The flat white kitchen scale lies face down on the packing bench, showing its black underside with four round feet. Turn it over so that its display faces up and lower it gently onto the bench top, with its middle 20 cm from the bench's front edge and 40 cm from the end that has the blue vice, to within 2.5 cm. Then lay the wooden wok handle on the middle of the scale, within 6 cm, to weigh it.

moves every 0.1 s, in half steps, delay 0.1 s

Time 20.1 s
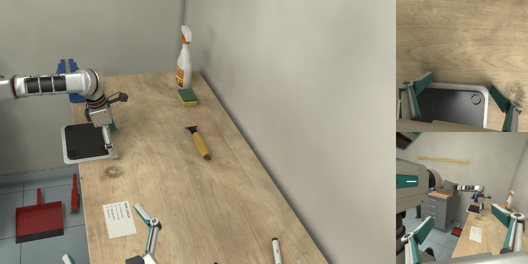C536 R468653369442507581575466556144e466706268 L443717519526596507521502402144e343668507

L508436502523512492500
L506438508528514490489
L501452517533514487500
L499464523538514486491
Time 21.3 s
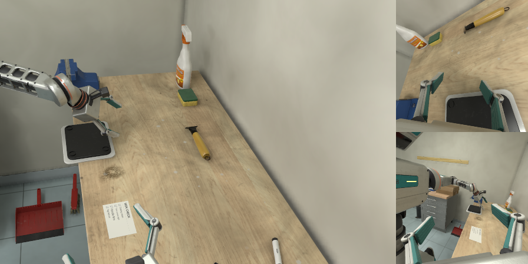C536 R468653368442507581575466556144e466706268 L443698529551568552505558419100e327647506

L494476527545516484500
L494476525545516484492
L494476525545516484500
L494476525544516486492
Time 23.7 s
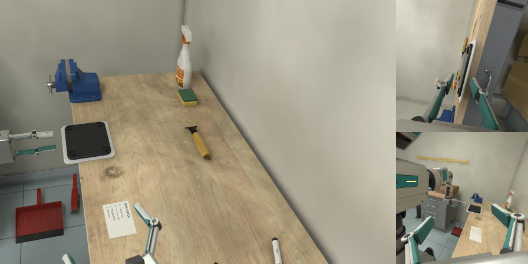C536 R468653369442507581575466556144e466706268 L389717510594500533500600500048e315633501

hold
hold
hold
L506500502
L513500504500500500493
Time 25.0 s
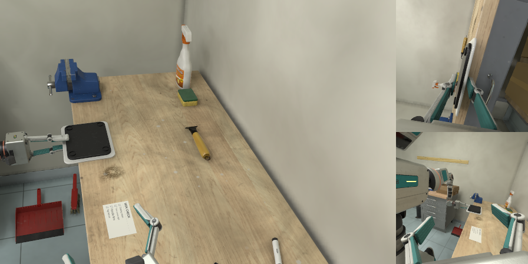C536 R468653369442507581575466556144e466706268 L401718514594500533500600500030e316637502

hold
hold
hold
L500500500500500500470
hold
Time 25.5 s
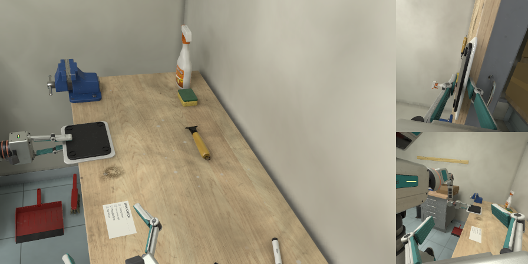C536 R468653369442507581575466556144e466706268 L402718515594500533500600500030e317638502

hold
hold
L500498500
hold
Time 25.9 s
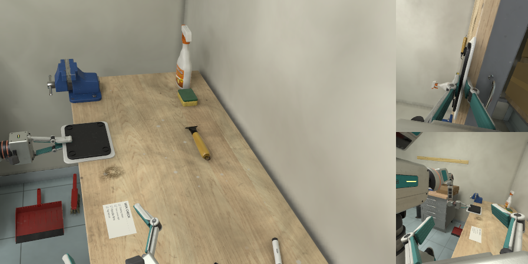C536 R468653369442507581575466556144e466706268 L402718515594500533500600500014e317638502

hold
hold
L501476502495500496500
L505450506487498494500
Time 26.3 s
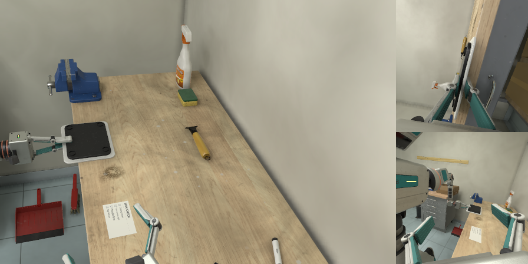C536 R468653369442507581575466556144e466706268 L402718515594500533500600500014e317637502

L517414520476498490500
L529388534467500486500
L539376550462500482500
L543376557458500479500
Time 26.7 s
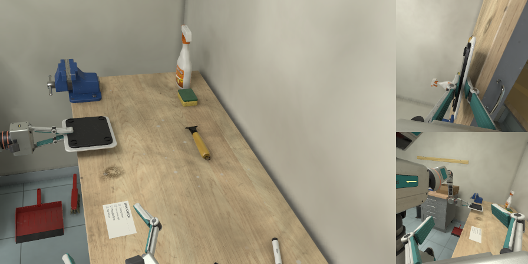C536 R468653369442507581575466556144e466706268 L405707517594502534503599488014e314627499

L542392555458500479500
L538412547454500480500
L525444533441498476500
L512472516421498470500
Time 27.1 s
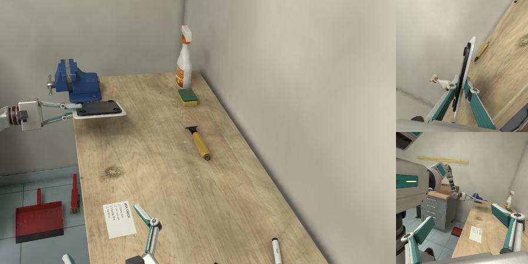C536 R468653369442507581575466556144e466706268 L411690526594501533511593466014e311614493

L503490505401498461500
L500496500386500455500
L500498500377500452500
L500498500372500453500
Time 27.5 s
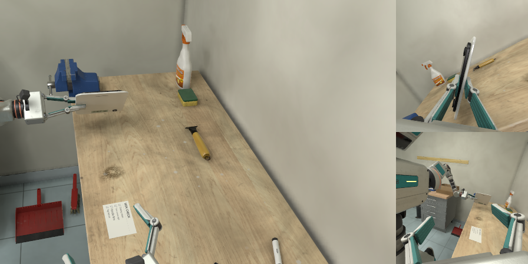C536 R468653369442507581575466556144e466706268 L413685529594501534528557423014e308614491

L500498500370500452500
L500498500370500452500
L501498498373500451500
L500498500374500453500
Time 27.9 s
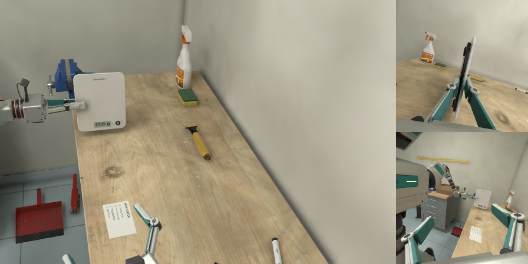C536 R468653369442507581575466556144e466706268 L413685529594501534533481408014e304617490

L500498500382500455500
L496500501395500460500
L484518504418500468500
L470544510437500474500
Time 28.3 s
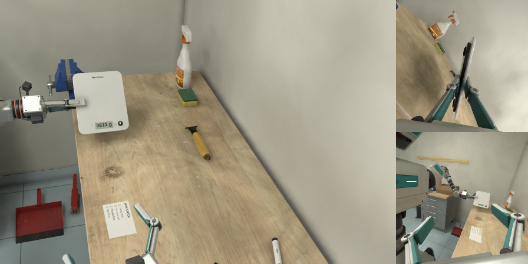C536 R468653369442507581575466556144e466706268 L413686529594500534520420444014e301620489

L453574517450500480500
L439598521455498482500
L437610522455498482500
L442608520457498483500
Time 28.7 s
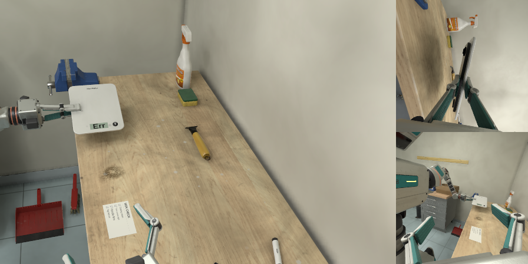C536 R468653369442507581575466556144e466706268 L407696531594500534509404475014e301626492

L459586512465500485500
L477560508476500490500
L491530503487500494500
hold
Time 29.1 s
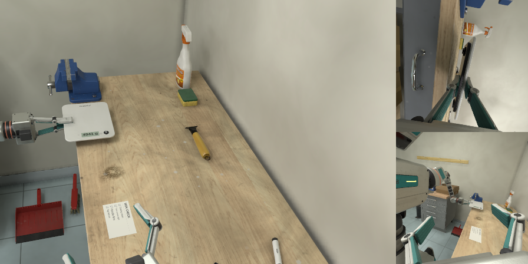C536 R468653369442507581575466556144e466706268 L398712534594499534501400497014e305635496

hold
hold
hold
hold
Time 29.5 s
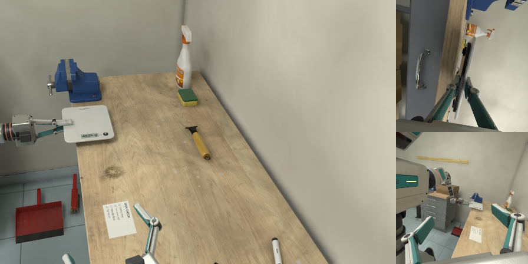C536 R468653369442507581575466556144e466706268 L398714534594500534500400499014e306636497

hold
L501496498499500498500
hold
hold
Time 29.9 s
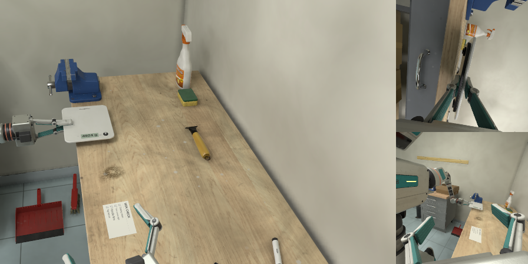C536 R468653369442507581575466556144e466706268 L398714534594500534500400500014e306636497

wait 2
L500504500
L500510500
L500518500
L500520500
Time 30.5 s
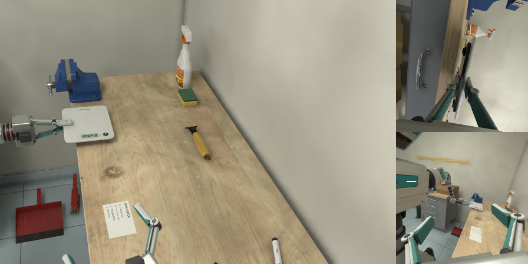C536 R468653369442507581575466556144e466706268 L398714534594500534500400500014e306637497

L501516498
L500510500
hold
hold
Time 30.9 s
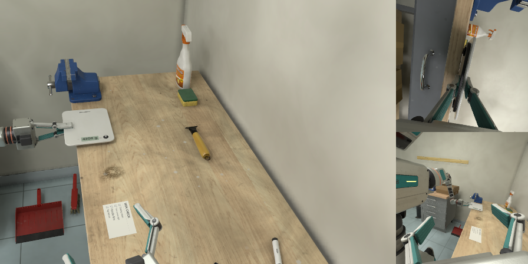C536 R468653369442507581575466556144e466706268 L398717534594500534500400500014e308639498

hold
L500502500499500502514
hold
hold
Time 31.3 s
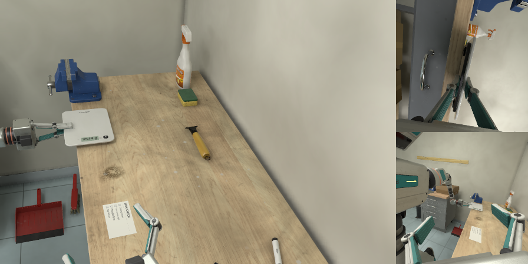C536 R468653369442507581575466556144e466706268 L398717534594499534499400499014e308640499

hold
L498502499
L491500495499500502500
L481500492499500504500
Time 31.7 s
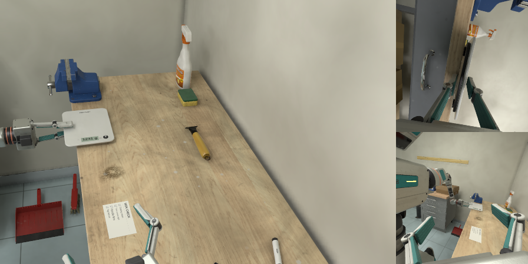C536 R468653369442507581575466556144e466706268 L398718534594500534500400500028e308639499

L462500486498500506500
L449498482495500509500
L449492482493500517500
L460484486490500524500
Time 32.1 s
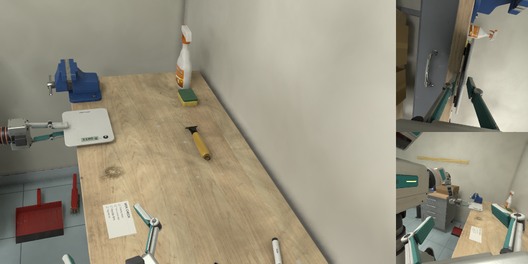C536 R468653369442507581575466556144e466706268 L394718532594502534502400500028e306636497

L479474494488500534500
L494470498486500540500
L508470502486502538500
L518476503491502531500
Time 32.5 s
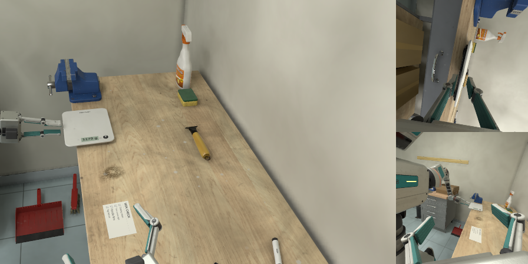C536 R468653369442507581575466556144e466706268 L388714530592521534519402508028e302622491

L529486509494502519500
L541494515497500510500
L556498521496500505500
L573498527498500506500
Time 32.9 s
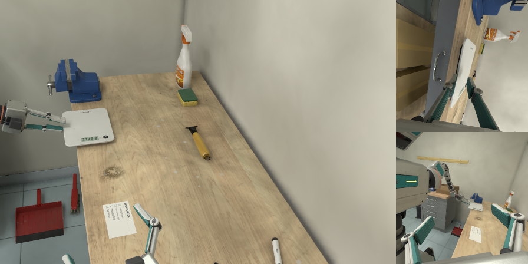C536 R468653368442507581575466556144e466706268 L392711532588535532533406512028e303613488

L585498530498500506500
L591498532498500506500
L588498533499500504500
L591500532499500504500
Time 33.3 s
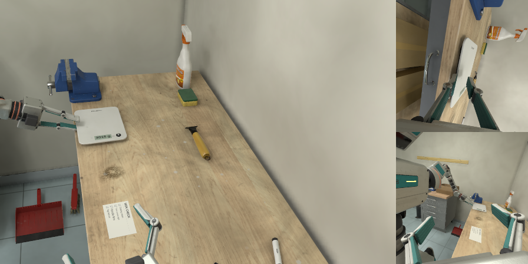C536 R468653369442507581575466556144e466706268 L404711536586539532537408513028e307616491

L589500531499500504500
L585500530498500506500
L575498527
L562500523499500504500
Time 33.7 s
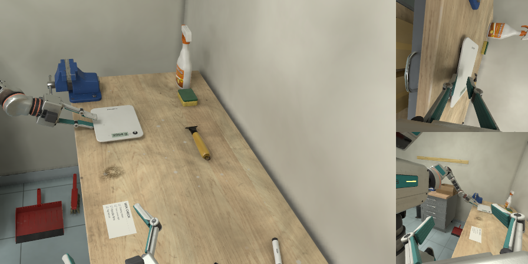C536 R468653368442507581575466556144e466706268 L419711541585542531540409514028e311622496

L545500518
L529500513499498502500
hold
L510502503
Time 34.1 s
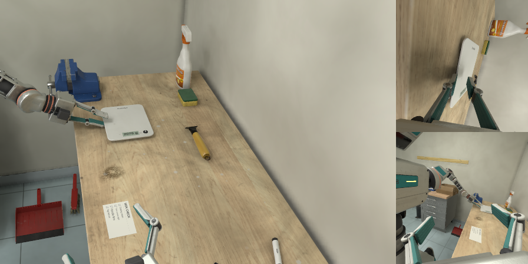C536 R468653368442507581575466556144e466706268 L427711544584544531542410515028e314626499

hold
hold
hold
L496488501
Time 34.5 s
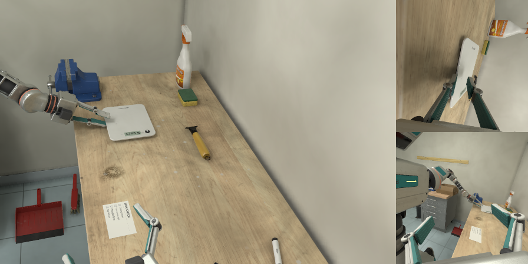C536 R468653368442507581575466556144e466706268 L428711545584544531542410515028e315626499

L494472498500500500503
L507454498498502501500
L525448495498506501509
L543458496495506503500
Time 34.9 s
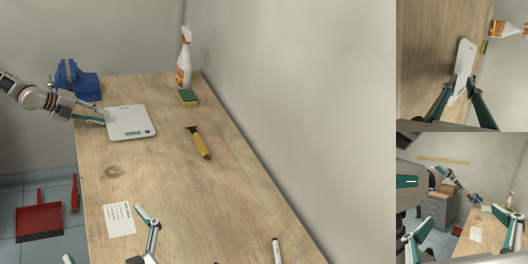C536 R468653369442507581575466556144e466706268 L428707544584544531542410515029e313624498

L552478499495508503500
L556490501495506503500e505552518
L560494502495506503500e504572520
Re500500500 L568494502494508505506e518582522
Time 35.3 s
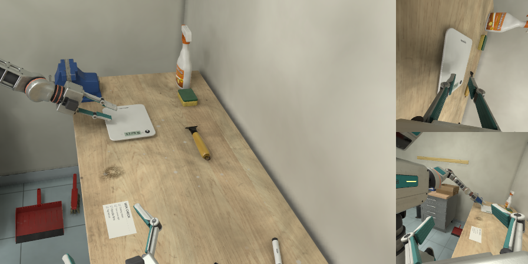C536 R468653368442507581575466556144e466706268 L435702544585546526544411516037e314628499

L596492502492512506500
L620488499489514507506
L633492497488512511500
L635494491489510515503
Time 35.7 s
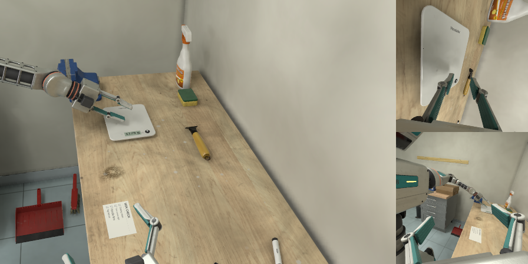C536 R468653368442507581575465556144e466706268 L450700544585550519547414517049e320642504

L629494487492506520500
L623492479494502525500
L620496472497496530500e651548505
L617496465499492537500
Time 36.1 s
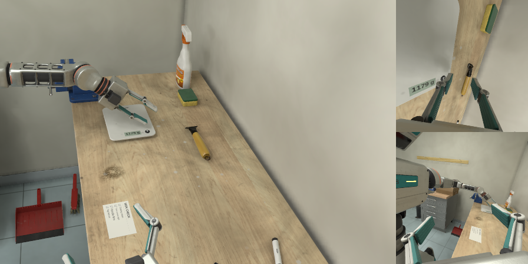C536 R468653369442507581575466556144e466706268 L472700543580560511557420519052e340658508

L613496459500488542500
L608494454501486544500
L605496451502486547500
L598496453503486545500
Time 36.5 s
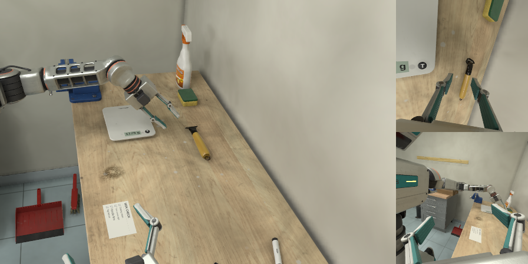C536 R468653369442507581575466556144e466706268 L492699536564576513572435523052e369661506

L586496459505488539500
L566496468503490530500
L544498478504492522500
L527500487502494513500
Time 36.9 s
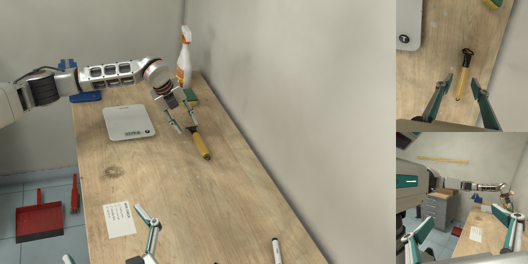C536 R468653368442507581575466556144e466706268 L507698529544588518584453528052e398653495

L512500493
hold
hold
hold
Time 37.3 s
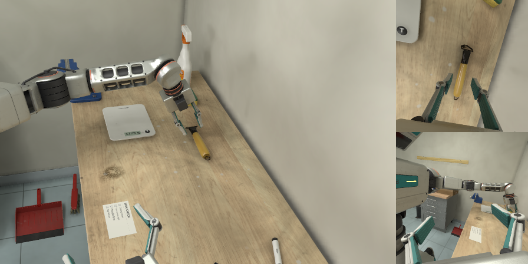C536 R468653368442507581575466556144e466706268 L510698527538590520586458530052e406650490

L502502501
L502504501
L504510501499500502500
L509522505499500502493
L517538507
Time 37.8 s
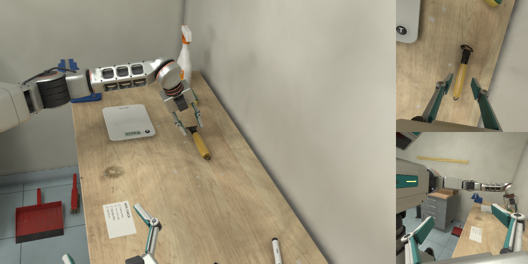C536 R468653369442507581575466556144e466706268 L511698528538590520586458530052e406650490

L522552511500500500491
L523556513
L523552513501500498495
L520542510
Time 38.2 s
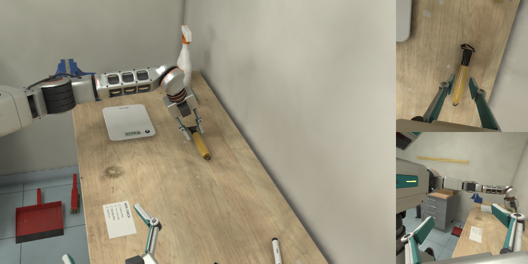C536 R468653369442507581575466556144e466706268 L514706529537591519586459530041e411653485

L515532507
L509522505502500501500
L505512504
hold
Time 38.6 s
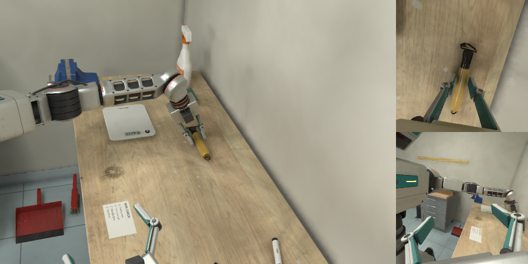C536 R468653369442507581575466556144e466706268 L516712530538591519586458530036e416654480

hold
hold
L500500500500500500465
hold
hold
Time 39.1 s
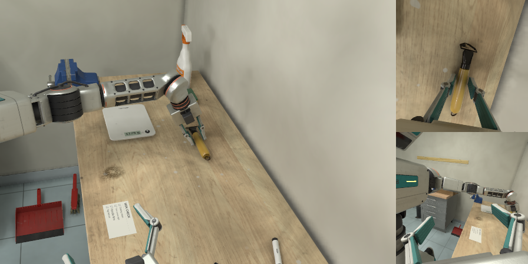C536 R468653368442507581575466556144e466706268 L517713531537591520586458529036e417654479

hold
hold
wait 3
L495488503
L488472505
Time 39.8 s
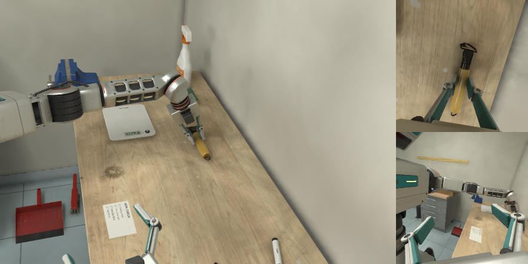C536 R468653369442507581575466556144e466706268 L517713531537591520586458529027e417654479

L476446509500502500500
L460428513500504500500
L437428522500512500500
L413442530498520499500
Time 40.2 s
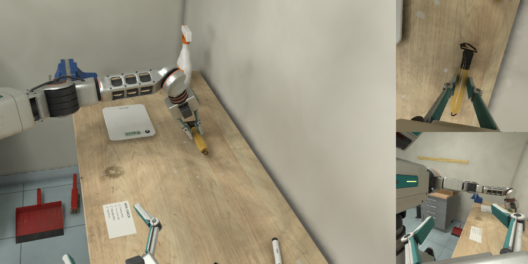C536 R468653369442507581575466556144e466706268 L514706532538591520586458528027e412652484

L390464537498530499500
L374480543498538499500
L366490547498544501500
L362492548498546501500
